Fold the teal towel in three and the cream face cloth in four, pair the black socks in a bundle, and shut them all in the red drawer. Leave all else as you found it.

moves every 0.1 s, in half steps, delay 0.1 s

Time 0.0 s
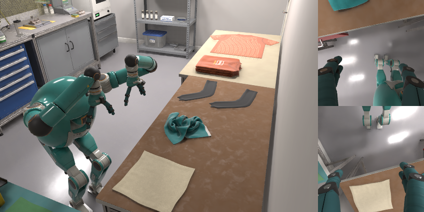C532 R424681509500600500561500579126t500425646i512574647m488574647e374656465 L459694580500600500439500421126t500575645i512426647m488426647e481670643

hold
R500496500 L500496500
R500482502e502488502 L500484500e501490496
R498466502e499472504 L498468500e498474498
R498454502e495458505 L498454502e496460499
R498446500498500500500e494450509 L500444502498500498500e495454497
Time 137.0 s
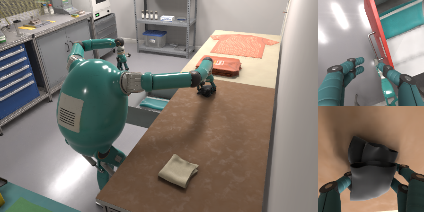C532 R579727656508598516411500546055t500466645i512553646m488523647e543665580 L427711707505600493566491426031t500524646i512477647m488477647e349659710

Rt500505500m500494500
R500506498t500505500i500499500m500494500
Rt500505500m500494499
Rt500505500m500494499
R500504498t500505500m500494500
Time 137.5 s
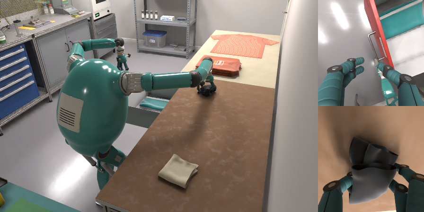C532 R579727656508598516411500546045t500472646i512553646m488517647e543665580 L427711707505600493566491426031t500524646i512477647m488477647e349659710

Rt500505500m500494500
Rt500505500m500494500
R500506498t500506500m500493499
Rt500506500m500492499
Rt500506500m500492499
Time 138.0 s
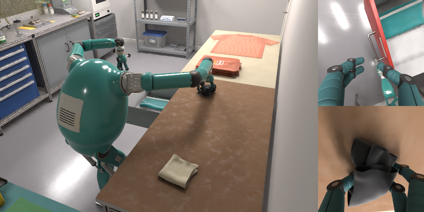C532 R579727656508598516411500546038t500478646i512553646m488512648e543665580 L426711707506600493566491426031t500524646i512477647m488477647e349659710

Rt500507500m500492499
Rt500507499m500497498
R500506500t500512495i500490501m500488495
Rt500525488i500478499m500478489
R500504498t500533480i500468497m500470483
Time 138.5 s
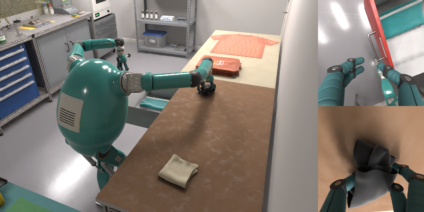C532 R579727656508598515411500546029t500484645i512551646m488509647e543665580 L426711707505600493566491426031t500524646i512477647m488477647e349659710

Rt500530482i500471497m500471484
R500504498t500529483i500481497m500468483
Rt500529483i500488497m500466482
R498506500t500529483m500465482
R498506500t500530482i500490497
hold
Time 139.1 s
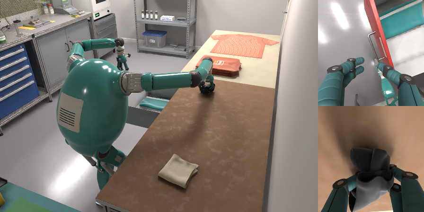C532 R579727656509598516411501546009t500491643i512525644m488509648e543665579 L427711707506600493566491426031t500524646i512477647m488477647e349659710

Ri500489497
R498506500t500531481
hold
hold
R498506500t500531480i500489497
hold
R498504500
hold
R498506500
Rt500531480m500463480
hold
hold
hold
Ri500488497
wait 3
R498504500
hold
R500506500
hold
R498504500
hold
R500506500
hold
Rt500531480
hold
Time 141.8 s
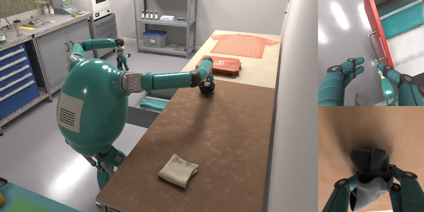C532 R579727656509598515411501546008t500492644i512524645m488511649e543665579 L427711707505600493566491426031t500524646i512477647m488477647e349659710

R498504500
hold
R498506500
hold
R500506500
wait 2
R498480500
R498452500
R498426500t500529482i500490497m500464481
R494414499500502502500t500524487i500495499m500468485
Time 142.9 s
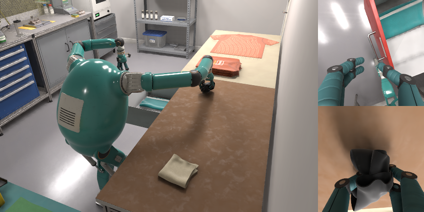C532 R579722656509598515411501546008t500493644i512524645m488511650e543663579 L427711707505600493566491426031t500524646i512477647m488477647e349659710

R477410502500504502500t500519491i500500499m500473488
R454418503498508502500t500516493i500503501m500476490
R422444503495512503500i500501500
R393468505495518503500e500480488
R380490506495520503500t500519490i500496499m500474488e500484492
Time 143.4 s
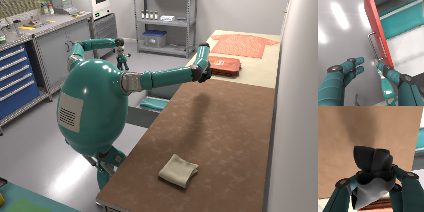C532 R569701656508599514414500551011t500492645i512529646m488512650e543655578 L427711707505600493566491426031t500524646i512477647m488477647e349659710

R374502505495520505500t500522488i500493498m500471486
R370508506495520505500t500525486i500491498m500469485
R372506509497520505500t500527483i500489497m500466482
R374504507497520505500t500530481i500487497m500464481
R372506507494522507500t500532478i500485496m500461479
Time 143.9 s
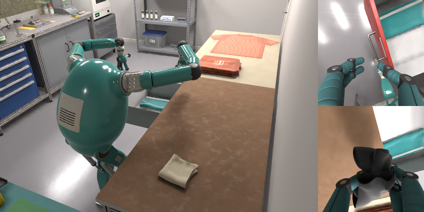C532 R535701658507599509425499566009t500493645i512526645m488512650e543653579 L427711707505600493566491426031t500524646i512477647m488477647e349659710

R372506507495522505500t500530480i500488496m500463480
R374506509495522505500t500527483i500491498m500465482e481500564 L500500500
R372506509497520505500t500522487i500496499m500470485e476502569
R374506507497520505500t500516492i500501500m500474489e471506574
R372510507495522505500i500501500m500475489
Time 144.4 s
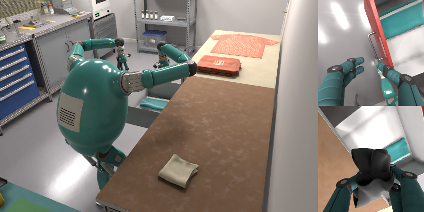C532 R500702659504600504439499579008t500494645i512525645m488512651e539655595 L427711707505600493566491426031t500524646i512477647m488477647e349658710

R378514508495522505500
R386534508497518504500
R401560506497516504500
R429584506499510504500
R456600505499506504500t500520489i500495499m500472487
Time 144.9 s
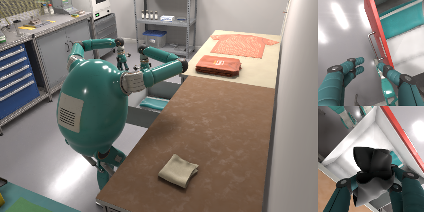C532 R469710661501600500453501588010t500493645i512528645m488513651e527660615 L427711707505600493566491426031t500524646i512477647m488477647e349659710

R476608505t500523487i500492498m500469485
R487610505t500526484i500489497m500467483
R491610504t500528482i500487497m500464481e486556499
R491608504t500531479i500486496m500462479
R491604504t500532478i500485496m500461478
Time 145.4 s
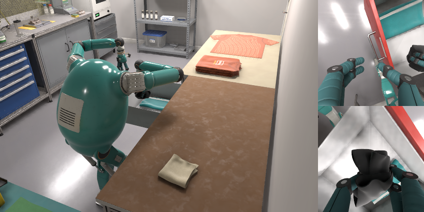C532 R461739662500600499455501589008t500494645i512525645m488513651e522677618 L427711707505600493566491426031t500524646i512477647m488477647e349659710

R493598503
R496582501
R498566500
R500558500
R502554500
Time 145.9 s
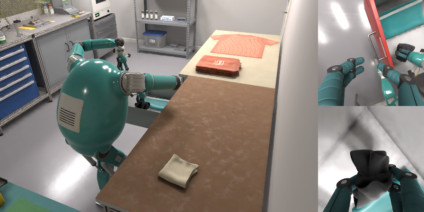C532 R460763662499600499455500589007t500494645i512524645m488513651e517690617 L427711707505600493566491426031t500524646i512477647m488477647e349659710

R500548500
R500542500
R500524500e494506501
hold
hold
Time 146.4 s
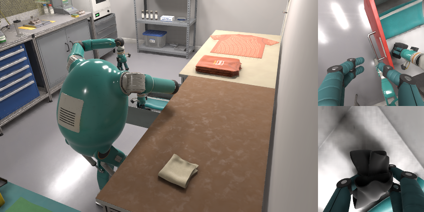C532 R460775662499600500455500589007t500494645i512524645m488513651e515696616 L427711707505600493566491426031t500524646i512477647m488477647e349659710

R500500498500502500500
R500500500
hold
Rt500531479i500487496
Rt500515490i500496499m500478489
Rt500480502i500515502m500513498
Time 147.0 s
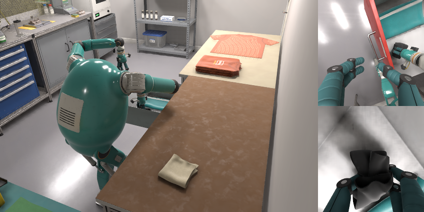C532 R460775663499600500456500590007t500494645i512524645m488513651e515695616 L427711707505600493566491426031t500524646i512477647m488477647e349659710

Rt500455501i500527502m500533497
Rt500454501i500528501m500535498
Rt500466498i500518500m500533497
Rt500487498i500507499m500517497
Rm500507498
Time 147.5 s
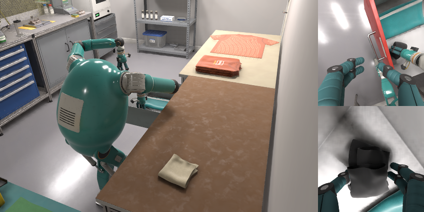C532 R460775663499600500456500590088t500446646i512553647m488549647e515695616 L427711707505600493566491426031t500524646i512477647m488477647e349659710

hold
Rt500501500
hold
hold
hold
R500498500
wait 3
R500498500
hold
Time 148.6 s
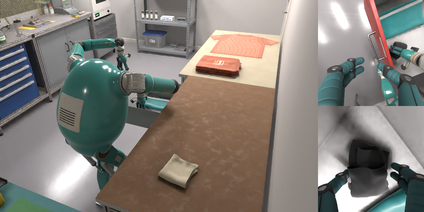C532 R460774663499600500456500590090t500446645i512553646m488553646e515695616 L427711707505600493566491426031t500524646i512477647m488477647e349659710

R500498500
hold
hold
R500498500
hold
hold
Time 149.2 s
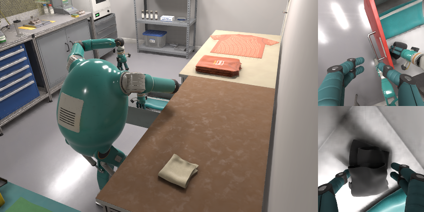C532 R460774663499600500456500590090t500446645i512553646m488553646e515695616 L427711707505600493566491426031t500524646i512477647m488477647e349659710

hold
R500498500
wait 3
R500498500
hold
R500494500
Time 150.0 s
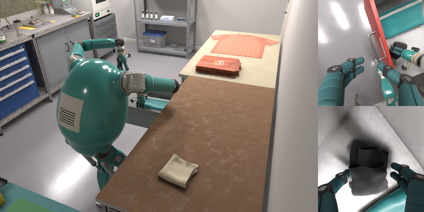C532 R460773663499600500456500590090t500446645i512553646m488553646e515695616 L427711707505600493566491426031t500524646i512477647m488477647e349659710

R500480500
R500462500
R500452500
R500448500
R500446500498500498500
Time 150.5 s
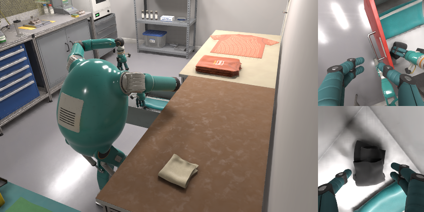C532 R460765663499600500456500590090t500446645i512553646m488553646e517691617 L427711707505600493566491426031t500524646i512477647m488477647e349659710

R500438500
R502424498
R505408497500502500500e517446506
R509392496500506500500e520434504
R511382494500506500500
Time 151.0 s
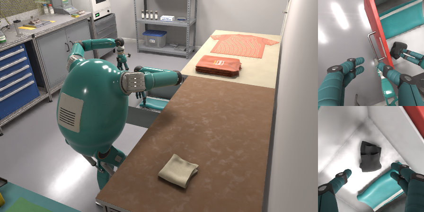C532 R460744662500600500457500590090t500446645i512553646m488553646e520681618 L427711707505600493566491426031t500524646i512477647m488477647e349659710

R520380494500506500500
R530382492500508500500
R551392490500508502500
R574406488502506502500
R595430485504506501500
